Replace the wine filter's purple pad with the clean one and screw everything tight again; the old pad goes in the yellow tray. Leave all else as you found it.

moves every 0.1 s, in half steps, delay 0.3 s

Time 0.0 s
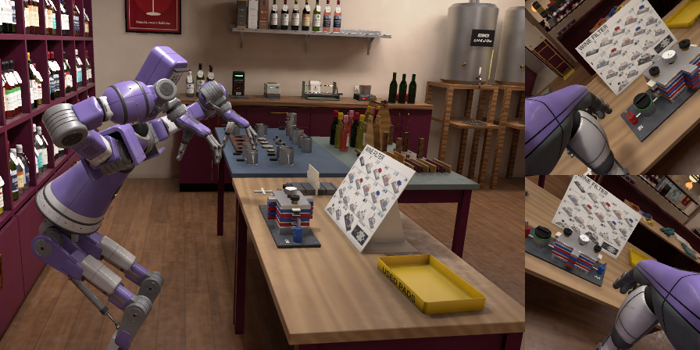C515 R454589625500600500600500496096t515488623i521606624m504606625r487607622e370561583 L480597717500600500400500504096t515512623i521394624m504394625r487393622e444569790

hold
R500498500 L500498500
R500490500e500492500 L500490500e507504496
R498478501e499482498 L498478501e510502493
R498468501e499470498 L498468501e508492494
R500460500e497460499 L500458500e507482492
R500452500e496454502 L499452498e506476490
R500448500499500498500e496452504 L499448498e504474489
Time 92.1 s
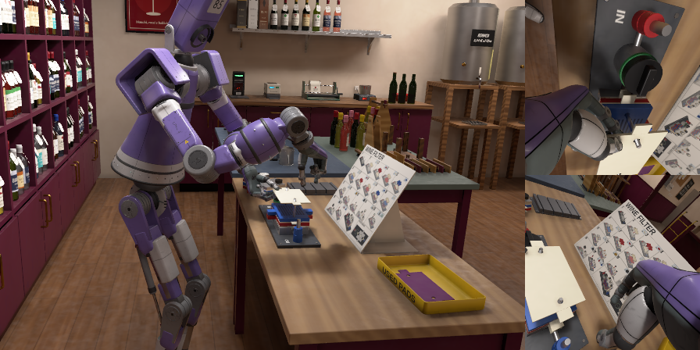C515 R540604628500600500573500569027t515518624i515576625m507543574r490540566e459588603 L516627676579502438508400506000t515460624i524447626m507446625r490457556e479594777

L500512500506500508500
L502510499506500508500
L502510499505500506500
L500508500503500505500
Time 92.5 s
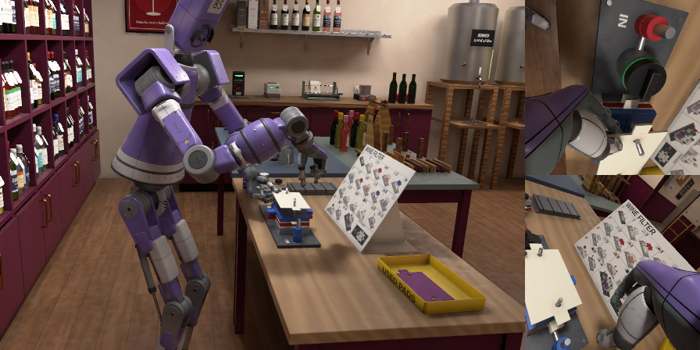C515 R540604628500600500573500569027t515518624i515576625m507543574r490540566e459588603 L516630676578509438513401502000t515460624i524447626m507446625r490457556e481594776

hold
hold
hold
L502498499t502491497i499505498m499504498
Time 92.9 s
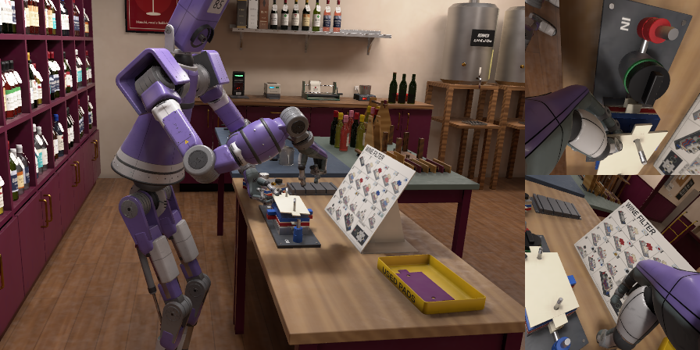C515 R540604628500600500573500569027t515518624i515576625m507543574r490540566e459588603 L516632676578514439517401499000t515460624i524447626m507446625r490457556e482594775

L502496499t500499500i500501500m500501500
L500494500t500501500i500499500m500499500
Lt500501500i500498500m500498500
L500496500t500501500i500498500m500497500
Lt500502500i500497500m500497500
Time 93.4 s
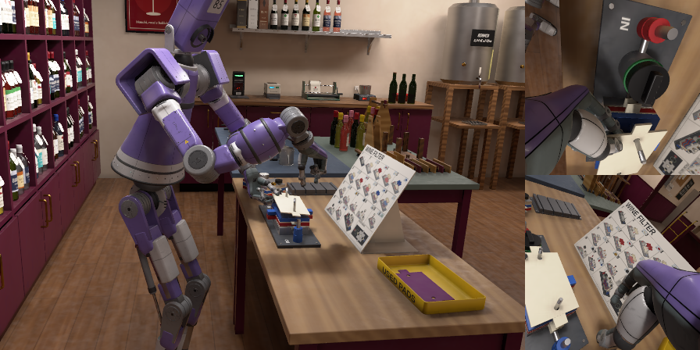C515 R540604628500600500573500569027t515518624i515576625m507543574r490540566e459588603 L516631676578513439517401499001t515462625i524447626m506445625r490457556e482594775

L497500504t500506500i500493500m500495500r500501503
L492502506t500505500r500501505
L488506508r500501505
L487512509r500501505
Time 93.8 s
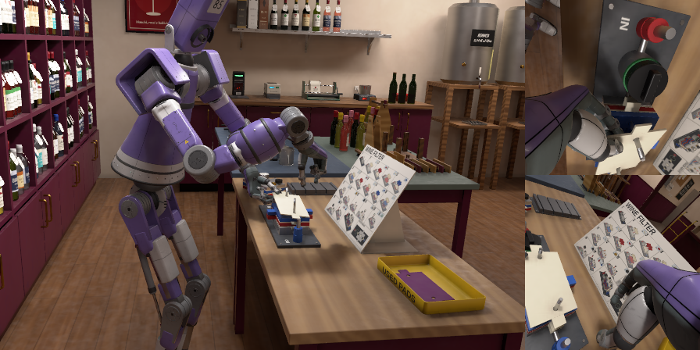C515 R540604628500600500573500569027t515518624i515576625m507543574r490540566e459588603 L516631676578513439516401499006t515464625i524444626m507442625r490457556e482594776

L485514510r500501505
L484514513r500501504
L484512513
L480508514
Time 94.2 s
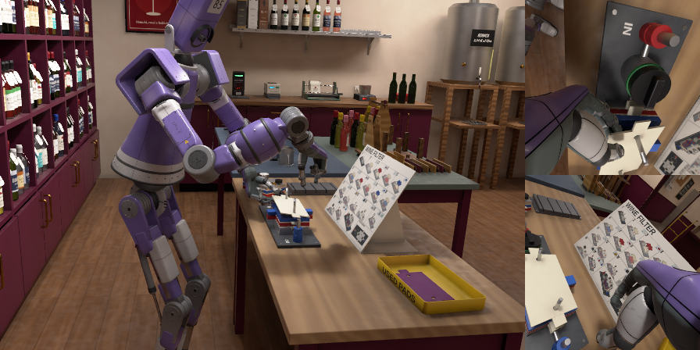C515 R540604628500600500573500569027t515518624i515576625m507543574r490540566e459588603 L513633678578513439517401499014t515468624i524438626m506438625r490459563e480594777

L477500516
L474492520502496499500
L474484515502486499500
L480476510500474500500
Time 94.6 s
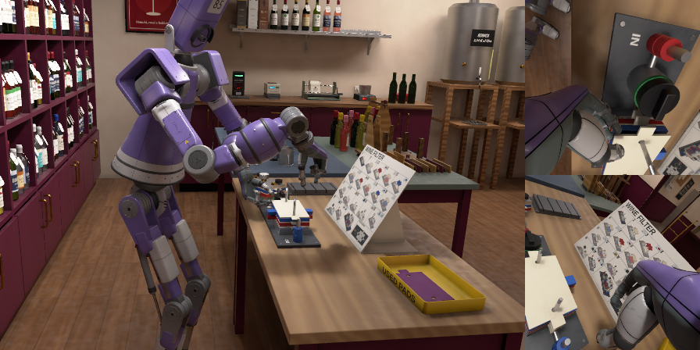C515 R540604628500600500573500569027t515518624i515576625m507543574r490540566e459588603 L509634681578513439517401499015t515468625i524438626m506438625r490460566e477594780

L496466504498466501500
L509464504500466500500
L510476502500480500500
L504490500500492500500
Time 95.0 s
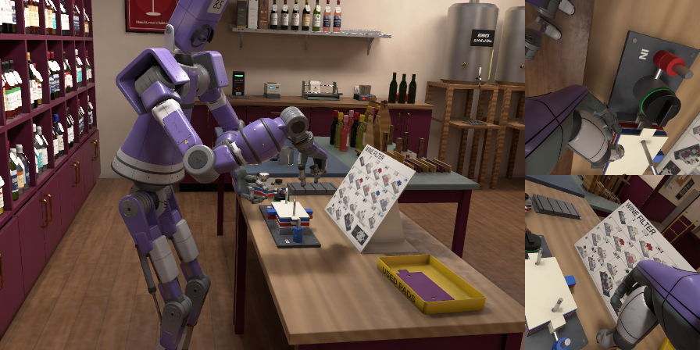C515 R540604628500600500573500569027t515518624i515576625m507543574r490540566e459588603 L505630684585514449517401501015t515468625i524438626m506438625r490460566e473598777

hold
hold
L500502500
Lt500505501i500494501m499503498
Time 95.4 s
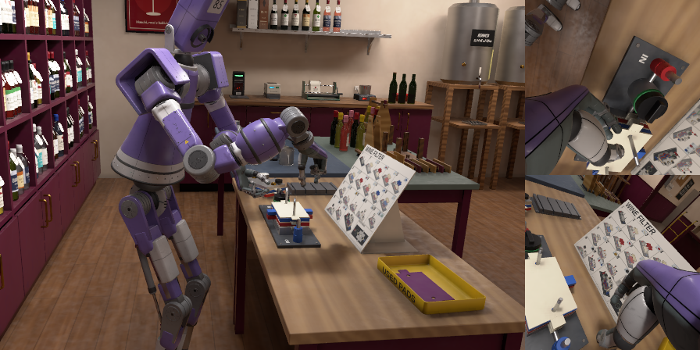C515 R540604628500600500573500569027t515518624i515576625m507543574r490540566e459588603 L507626685591514460516401503015t515468625i524438626m506438625r490460566e473600774

Lt500518503i498479503m499514485
Lt500533501i497466501m499518468
Lt500537498i494465497m500512459
Lt500527496i494477495m500503468
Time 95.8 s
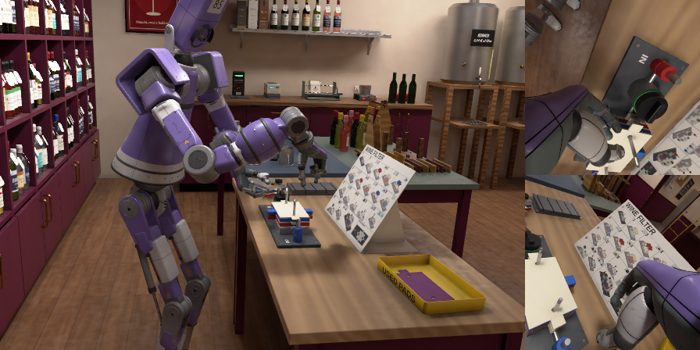C515 R540604628500600500573500569027t515518624i515576625m507543574r490540566e459588603 L507626685591514460516401503022t515474626i524430628m506444621r490460566e473600774

Li494490496m501500483
Lm501500492
Lt500502499
hold
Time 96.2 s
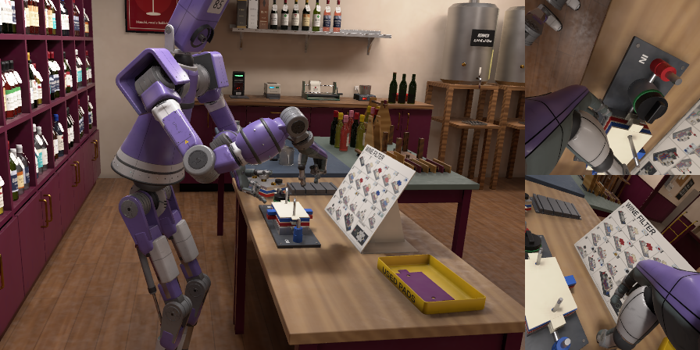C515 R540604628500600500573500569027t515518624i515576625m507543574r490540566e459588603 L507626685591514460516401503069t515510624i517396624m506456578r490460566e473600774

Li500499500
hold
hold
hold
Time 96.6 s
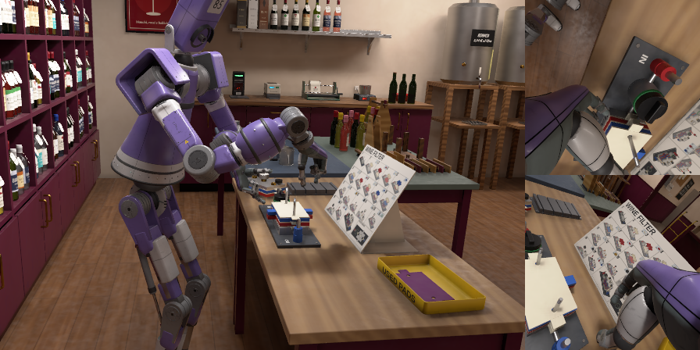C515 R540604628500600500573500569027t515518624i515576625m507543574r490540566e459588603 L507626685591514460516401503072t515512623i515394623m506456574r490460566e473600774

R491500509500496496500 L515478504498498501500t500489502i500512502
R480500519499490494500 L532454506496494504500t500484502i500517502
R471500528499486489500 L549440509493488508500t500484501i500516501
R468502534500482487500 L558438509491482513500t500488500i500512500
R465504538500480487500 L559448506488478517500t500489500i500512500
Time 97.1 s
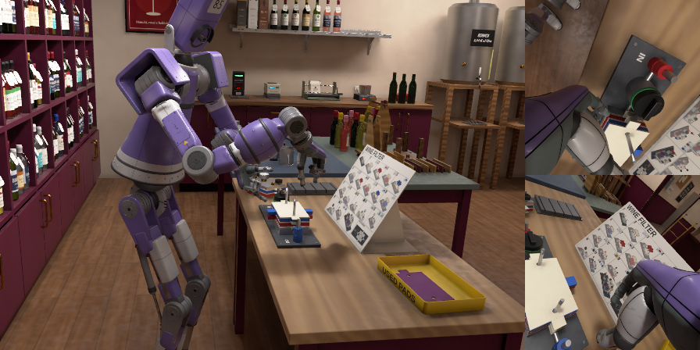C515 R538604630503600500571498571027t515518624i515576625m507543574r490540566e458590603 L510622686591514462517402505058t515503624i515405625m507456574r490460566e475599774

R464502540500480487500 L555464503487474518500t500497500i500507500
R464502540499482485500 L550474502485472519500t500493500i500504500
R464502540499482485500 L547478501485472519500t500499500i500502500
R466502544500480487500 L543480501484472522500t500497500i500504500
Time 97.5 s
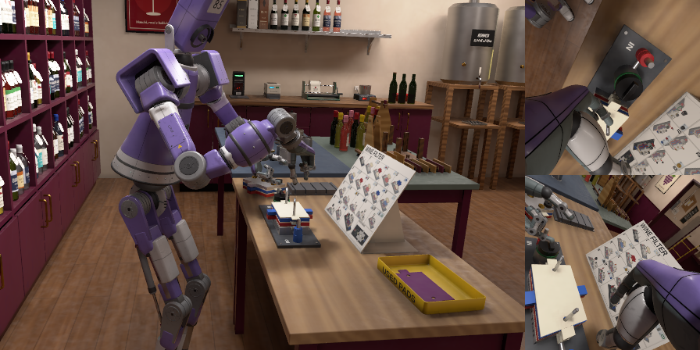C515 R532604637513599500560492580027t515518624i515576625m507543574r490540566e451594603 L522611688594522475527405516036t515489625i515420625m507456574r490460566e482597770

R468502543498480487500 L538486501484472522500t500497500
R470504542498482487500 L531490504485472519500t500496500
R469504545500482487500 L528492506485472519500t500499500i500502500
R468504547500482487500 L522496509485472519500t501493499i501508499m500500499r500500499
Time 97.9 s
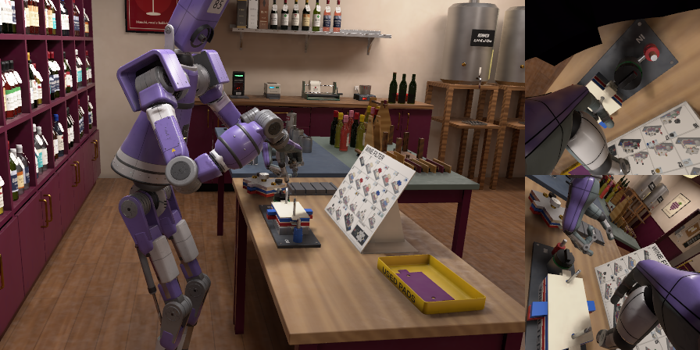C515 R525605646523597502547487587027t515518624i515576625m507543574r490540566e445598603 L531608689593535491536413534032t515486625i515423625m507456574r490460566e486597764

R468504547500480487500 L519498511486472521500t500498500i500499500m499500500r500501500
R469504549500480487500e479518515 L518498513486472521500i500498500m500500501r500500501
R469506554499480485500 L520496517483472520500m500500501r500500501
R468508556499482485500 L520498521483472520500
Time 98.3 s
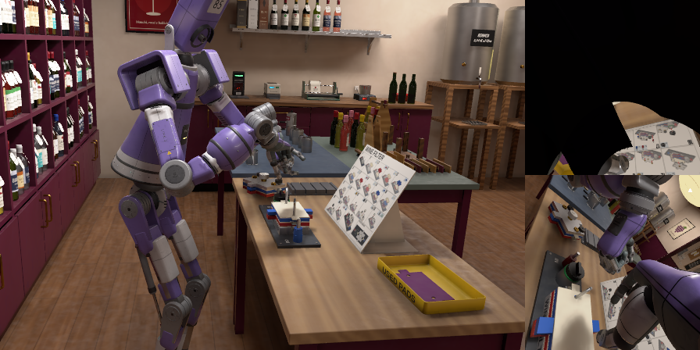C515 R518605656533594505533484593027t515518624i515576625m507543574r490540566e440601605 L536607691588548505539423550024t515481624i516428625m506456573r490460565e488598760

R469506558500482487500 L516498523485472519500
R469508558500482487500 L517498525486472521500
R470510560500482487500 L516496528486472521500
R472512559498482487500 L515496530485474519500
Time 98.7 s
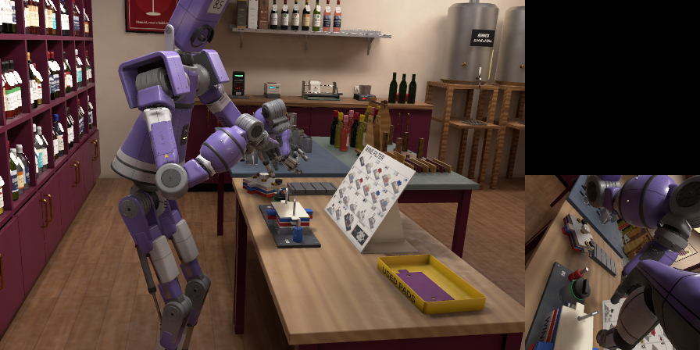C515 R512606668542590509518482597027t515518624i515576625m507543574r490540566e436604609 L540607696577561516537436567027t515482625i515424625m506456574r490460566e488598758

R471512562498482487500 L515498535485472519500e501494515
R472512561500484487500 L514498536486472521500e506484526
R472512561501484488500 L514496538486472521500e508480534
R474514560499482489500 L511496539483472520500e505480540
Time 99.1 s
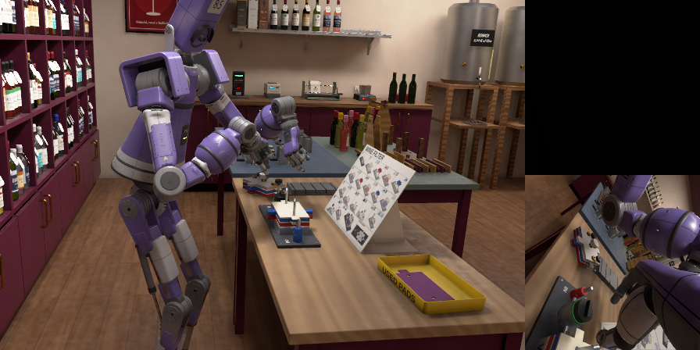C515 R506609681549586514504482598027t515518624i515576625m507543574r490540566e433607613 L542607703563574522531449581027t515482625i515424625m506456574r490460566e488598759

R474516560498482487500 L510500542483472520500e502480544
R474516560500484487500 L509498545486472521500e499480543
R476516559501484488500 L507498546486474521500e492486533
R476518559499484489500 L504500552485472519500
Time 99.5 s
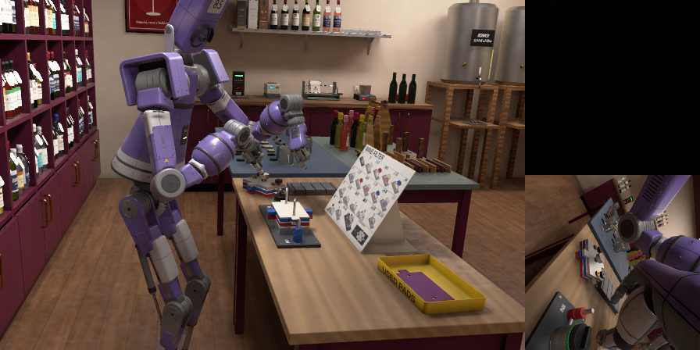C515 R500612694554581520490483598027t515518624i515576625m507543574r490540566e431610618 L544607711546585524520463591027t515482625i515424625m506456574r490460566e489594767

R476520559498484487500 L501504560485472519500
R479518560500482487500e494510528 L497506569486474521500
R479520560500482487500 L495506579484472522500
R479522560500482487500 L490510588484472522500
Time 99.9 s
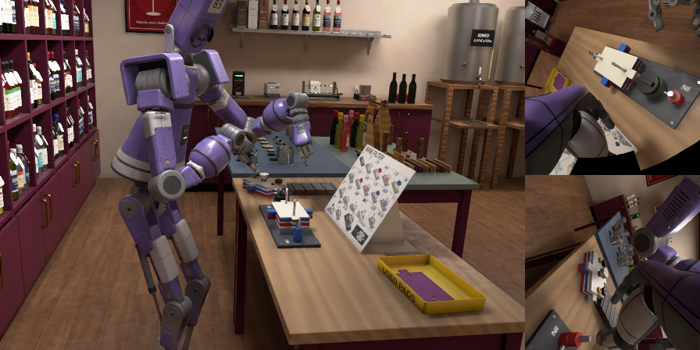C515 R495615707559576526477485596027t515518624i515576625m507543574r490540566e429612624 L544607722529593522505476597027t515482625i515424625m506456574r490460566e486592774

R480524557498482487500 L488514591485472519500
R480526557498482487500 L486518597486472521500e454500534
R481530556499486489500 L483520596486472521500e455490540
R482532554502488490500 L481520592486474521500e457480548
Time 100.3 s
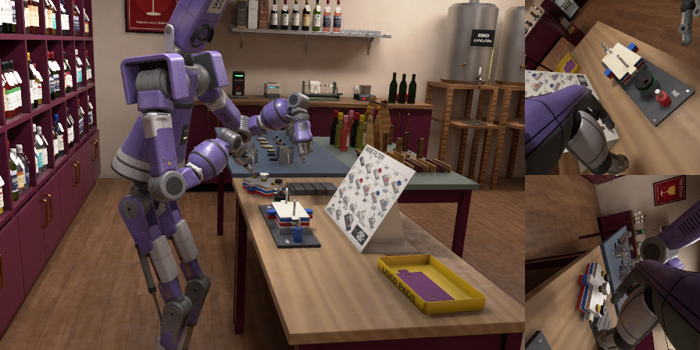C515 R491619720562571534463488592027t515518624i515576625m507543574r490540566e429613629 L541610740510598514487487598027t515482625i515424625m506456574r490460566e477591783

R482536554500486491500 L481522592486474521500e460484540
R484540553499486489500 L481526586486472521500
R487542549499486489500 L480532580488472520500
R488544547500488491500 L476544573486472521500
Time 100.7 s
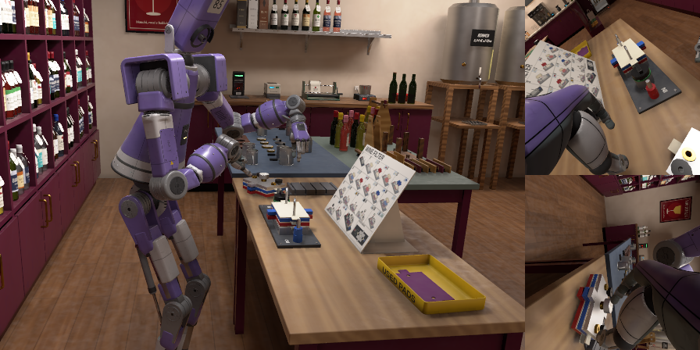C515 R487626732564566540453492588027t515518624i515576625m507543574r490540566e429614635 L537614759493600503469495595027t515482625i515424625m506456574r490460566e468589791

R488546547500488491500 L471560571486472521500
R488548547500488491500 L468574565488474520500
R490546543500488491500 L469578558488478517500
R493538535500490491500 L471570546489480514500
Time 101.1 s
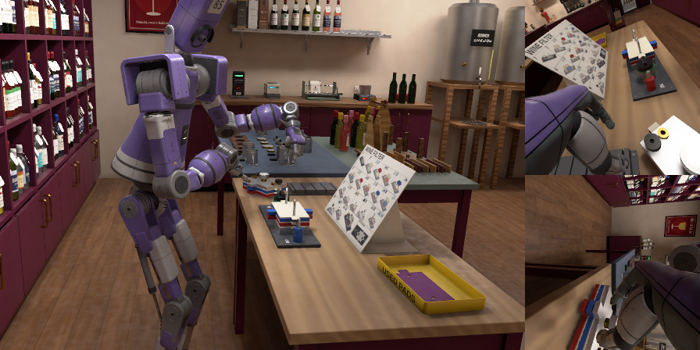C515 R484636743564561546444496583027t515518624i515576625m507543574r490540566e431614639 L531623775479597489450500587027t515482625i515424625m506456574r490460566e461590793

R495530525499492494500e509496518 L479554533492484511500
R496516513e504498512 L488530517
R497504504500498500500e500500504
hold
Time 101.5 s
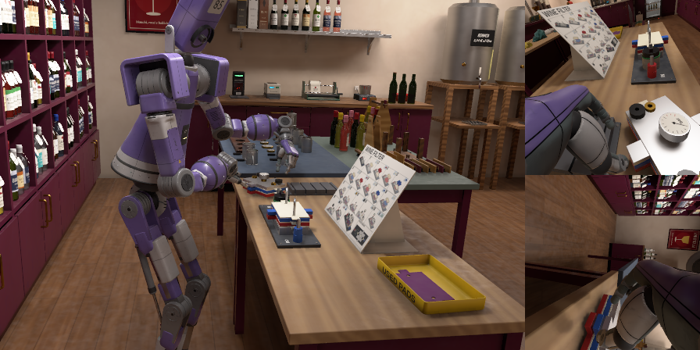C515 R482644751564557550438500579027t515518624i515576625m507543574r490540566e434614644 L525638785471593476438501578027t515482625i515424625m506456574r490460566e458591793

hold
R512508510 L495514498501500502500
R522518518 L490530494
R530524525 L487542491
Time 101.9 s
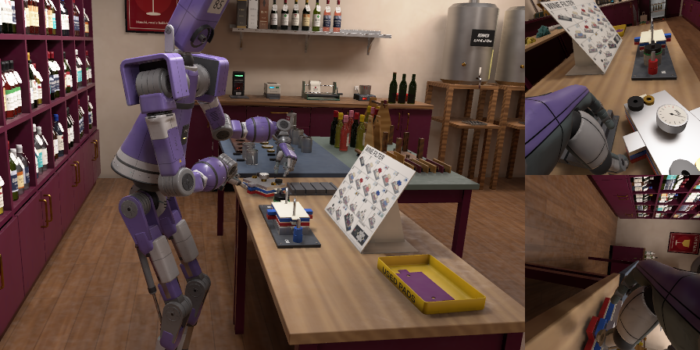C515 R482644751564557551438500578027t515518624i515576625m507543574r490540566e434614644 L524639785471593477437500578027t515482625i515424625m506456574r490460566e458591792

R533528526e545486522 L486546489
R528524524e550482515 L487540491
R522520518e549482509 L489532492
R515516512e537484506 L493522495
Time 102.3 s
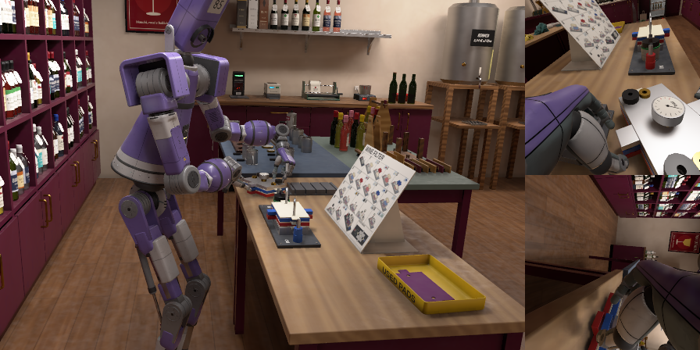C515 R488649756564557551438500578027t515518624i515576625m507543574r490540566e440612649 L522646784470593477437500578027t515482625i515424625m506456574r490460566e456594790

R511510508e527488504 L496516496
R506504504e514492502 L498508496
R503504501e504498500 L499504498
hold
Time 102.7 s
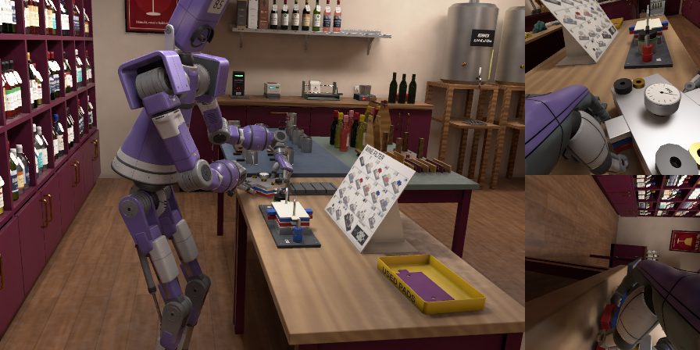C515 R492652759564557551438500578027t515518624i515576625m507543574r490540566e449609650 L520652782471593477438500578027t515482625i515424625m506456574r490460566e455595789

Rt500503500i500497500 Lt500496500i500502500
R500498500t500508500i500492500 Lt500491500i500508500
Rt500512500i500488500 Lt500487500i500511500
Rt500511500i500489500 Li500511500
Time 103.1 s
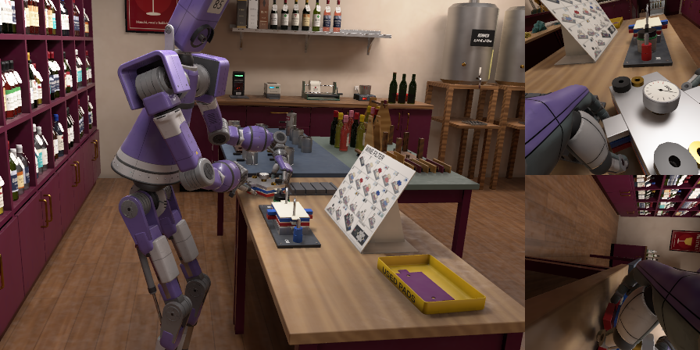C515 R492653759564557551438500578027t515518624i515576625m507543574r490540566e449608651 L520652782471593477437500578026t515482625i515425625m506456574r490460566e455595789

Rt500504499i500495499 Lt500495499i500504499m500500499r500500499
Rt501507498i502491497m500500498r500500498 Lt501491497i501508497m500500497r500500497
Rt501514496i502485495m500500497r500500497 Lt501484495i502514495
Rt501515496m500500497 Li502515496m500500497r500500497
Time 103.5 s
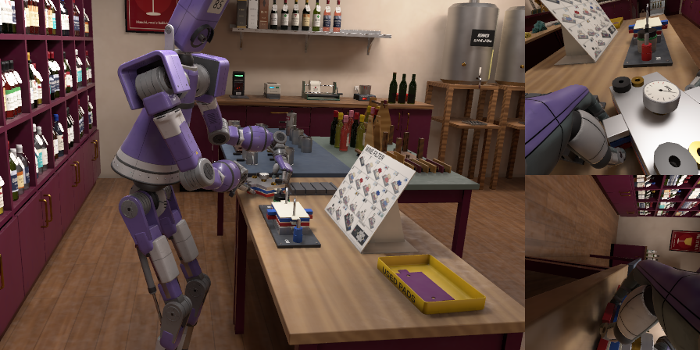C515 R492653759564557551438500578013t515527625i515567626m507543574r490540566e449608651 L520652782471593477437500578013t515473625i515433626m506456574r490460566e455595789

Rt501517495i502484495m500500497r500500497 Lt501484495i502516495m500500497r500500497
Rm500500497r500500497 Lm500500497
Rm500500497 Lm500500497r500500497
Rm500500497r500500497 Lm500500497r500500497
hold
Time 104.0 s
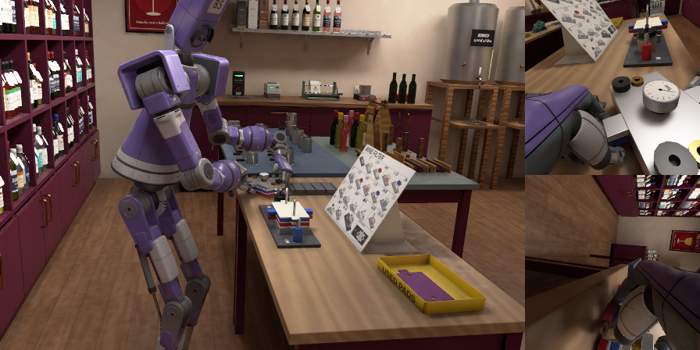C515 R492653759564557551438500578012t515528624i515566625m507544570r490541562e449608651 L520652782471593477437500578011t515471624i515434625m506456570r490460562e455596789

Rm500500497r500501497 Li502515496m500500497r500499497
R500498500 L500496500
R498496501 L500494500m500500497
R498492501m500501498r499501499 L500490500i503516495m500499498r500499499
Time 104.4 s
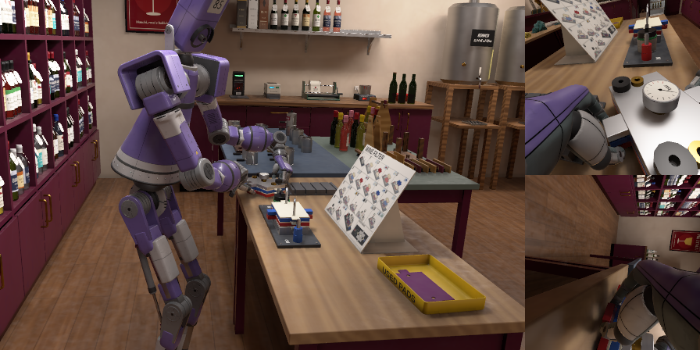C515 R492653759564557551438500578012t515528624i515566625m507544566r490541559e449608651 L520652782471593477437500578011t515471624i515434625m507456567r490460559e455596789

R499486498 L500486500
R499480498 L500482500
R499480498 L500480500
R497484499e508496494 L501482502
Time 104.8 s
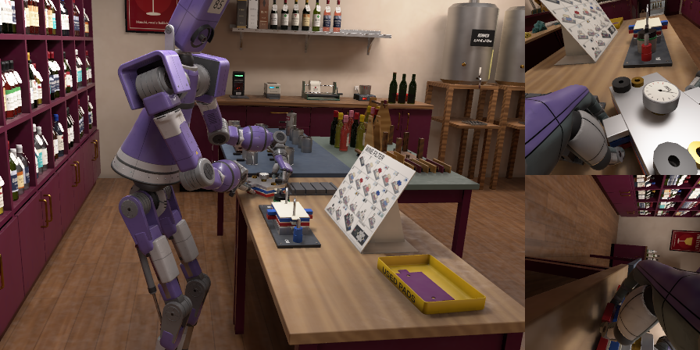C515 R492652759564558551438500578012t516528624i515566625m507544564r490542557e449609650 L520652782471593477437500578012t515471624i515434625m507455563r490458556e454595789

Re509496496
hold
hold
R498474501 L500474500
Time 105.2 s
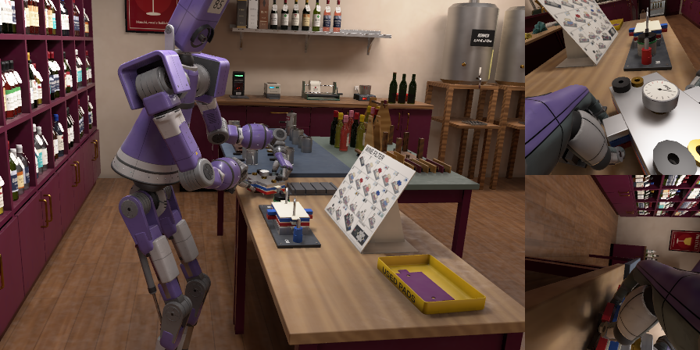C515 R492649759564558551438500578012t516528624i515566625m507545563r489542556e450608650 L520649782471593477437500578012t515471624i516434625m507455563r490458556e454595790

R499450498499500498500e514494488 L502448499499500498500
R499428494498502496500e526488480 L503426492499502498500
R499418485499504498500e530486476 L503416483497504499500
R500412473500506500500e526486467 L506412468497506499500
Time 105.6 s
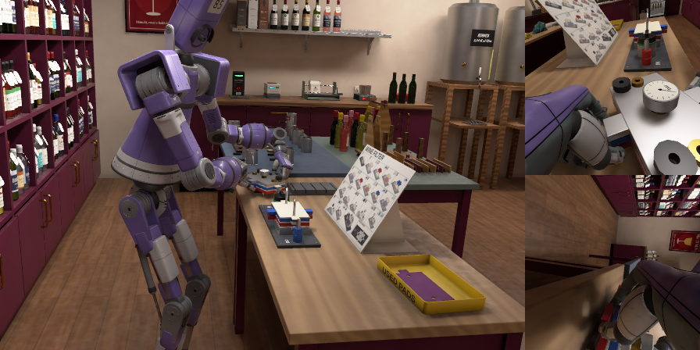C515 R492646760564557551438500578012t516528624i515566625m507545563r489542556e451608649 L520645782471593477437500578012t515471624i516434625m507455563r490458556e453594791

R502422459500506500500 L510420453498506501500
R505434444500508500500 L514430435500508500500
R509446433500510500500 L518444424500510500500
R511454423500510500500 L519452414500510500500
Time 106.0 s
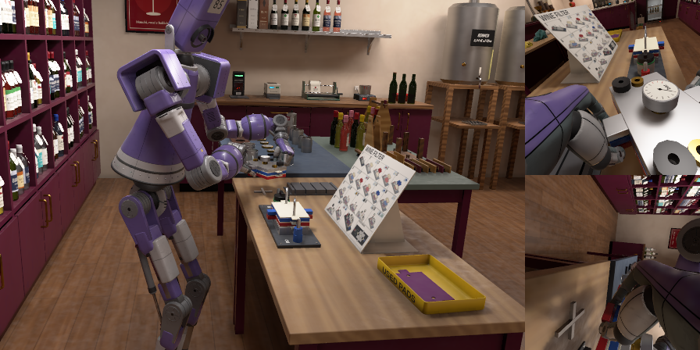C515 R492629755566557548440502580012t516528624i515566625m507545563r489542556e457605642 L521629777471593477440501580012t515471624i516434625m507455563r490458556e453592793

R511462420500508500500 L519460410498508501500
R511470420500508500500e482494437 L521468409498508501500e541512475
R512476418500508500500e473496437 L522476406498508501500
R512486418500510500500 L521484404500510500500
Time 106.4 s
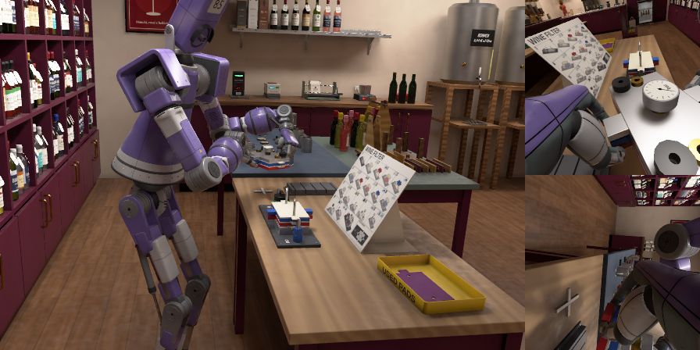C515 R495618741569557544445502584012t516528624i515566625m507545563r489542556e456604630 L524618761469593479445501584012t515471624i516434625m507455563r490458556e459592791

R513492415500512500500 L524490401499510498500
R512496418500512500500t499516495r500501499 L524494401499512498500
R514498417499514498500 L526496400497514499500
R513498419500514500500 L526496400498514501500
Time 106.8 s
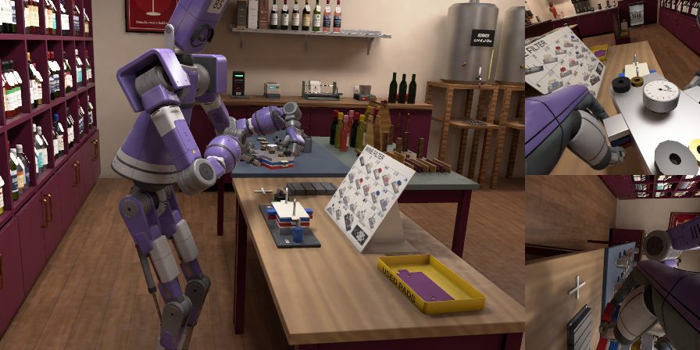C515 R498614723572558539451502587012t516528624i515566625m507545563r489542556e450602616 L529614741467593481451500587012t515471624i516434625m507455563r490458556e468595784

R513498419500514500500 L525496398500512500500
R516496420502514499500 L524496401499512498500
R515498419500514500500 L523496399499514498500e551504427
R514498421500514500500 L524496401499514498500
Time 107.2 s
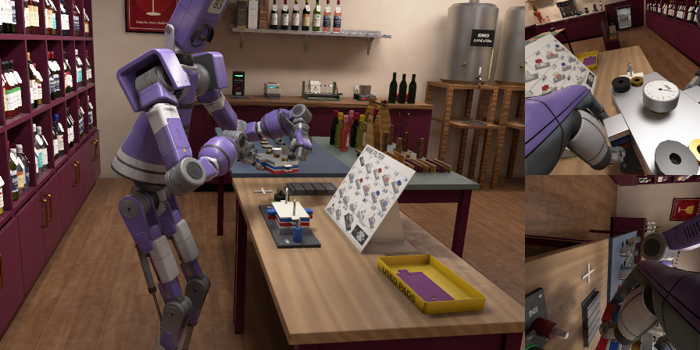C515 R501614706575558532459502591012t515528624i515566625m507545563r489543555e444597602 L534614721465592484460501592012t515471624i516434625m507455563r490458556e480596774

R514498421500514500500 L523496399499514498500
R515498419499514498500 L521496400499514498500
R513498419499514498500 L520496402500512500500
R513498419500514500500 L519496401500514500500
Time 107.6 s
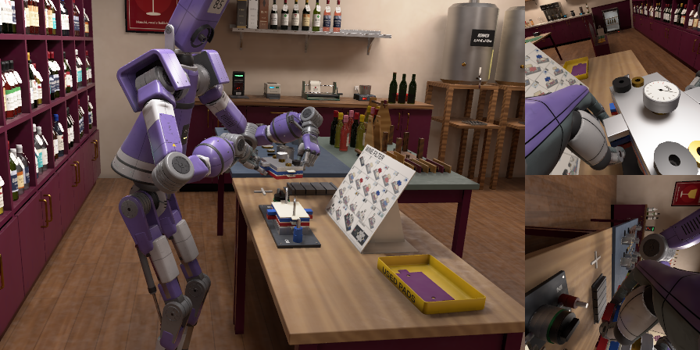C515 R505614688578557525469501595012t515528624i515566625m507545563r489543555e436590591 L539614699464593488469501595012t515471624i516434625m507455563r490458556e491595758

R512500422500514500500 L518498402499514498500
R511504429500512500500 L514504412499512498500
R507512443500508500500 L510510430499508498500
R505516457500506500500 L507514452499504498500e516480470
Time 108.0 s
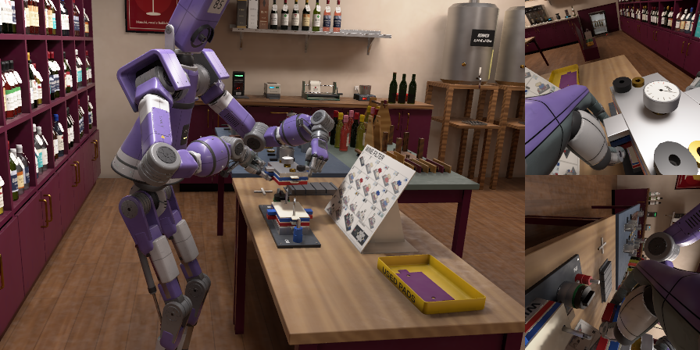C515 R508614671580557517479501598012t516528624i515566625m507545563r489543555e429581581 L543614678463593492480501598012t515471624i516434625m507455563r490458556e500591741

R503516470500504500500 L503514467500502500500e512484485
R501510484 L503508483
hold
hold
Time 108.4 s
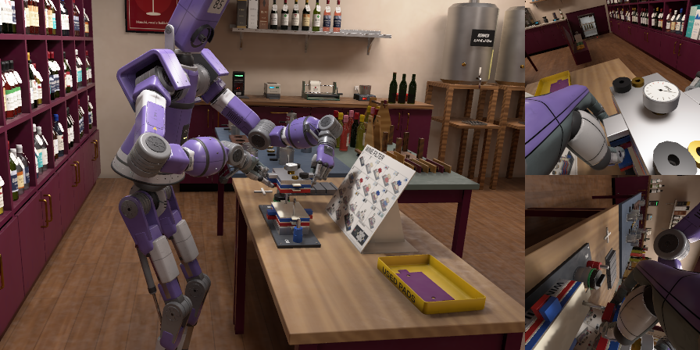C515 R510617659581557512485501599012t516528624i515566625m507545563r489543555e425576577 L545617665463593494485501599012t515471624i516434625m507455563r490458556e504586733

hold
hold
hold
R499502498 L500502500
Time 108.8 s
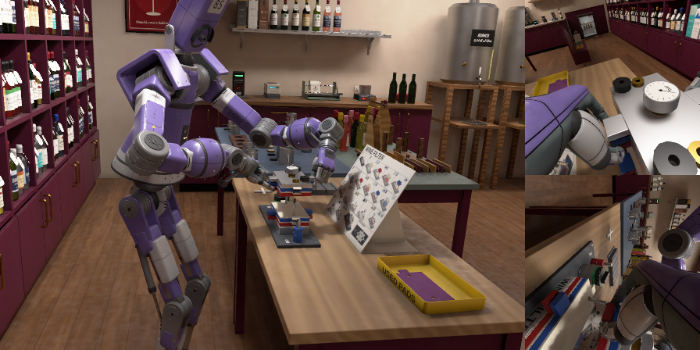C515 R510618658581557511485501599012t516528624i515566625m507545563r489543555e425576577 L546618663463593494485501599012t515471624i516434625m507455563r490458556e504586733

R499506498 L500508500
R497508499 L500508500
R498508501 L500506500
R498506501 L500504500
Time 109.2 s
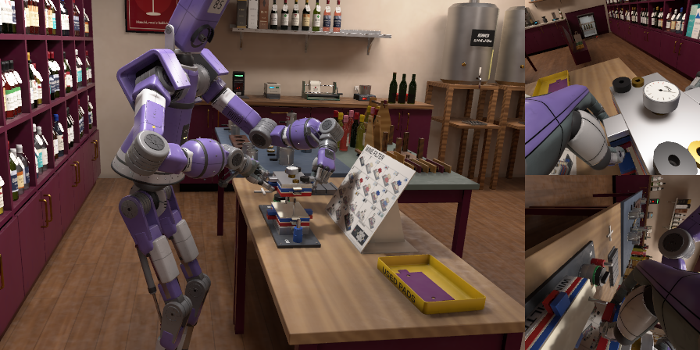C515 R510619658581557511485501599012t516528624i515566625m507545563r489543555e425576577 L546619663463593494485501599012t515471624i516434625m507455563r490458556e504586733

R498504501 L500504500
R497504499 L500504500
R497504499 L499504503
R498504501 L499504503
